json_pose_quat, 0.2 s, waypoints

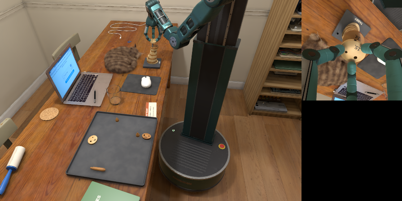R -198 -416 200, 0 0 -100, 92 39 0, 36, tips 0 -24 152, 25 14 153, -23 13 153. Base. Camera 1001 140 827, -67 -33 -67, -42 91 -2
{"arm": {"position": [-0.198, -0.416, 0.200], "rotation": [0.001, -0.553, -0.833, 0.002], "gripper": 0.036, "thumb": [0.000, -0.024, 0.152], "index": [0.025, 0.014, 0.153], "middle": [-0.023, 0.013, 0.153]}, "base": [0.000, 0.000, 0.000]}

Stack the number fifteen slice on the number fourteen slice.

{"arm": {"position": [-0.198, -0.416, 0.195], "gripper": 0.021, "thumb": [0.000, -0.015, 0.149], "index": [0.012, 0.007, 0.148], "middle": [-0.011, 0.006, 0.147]}}
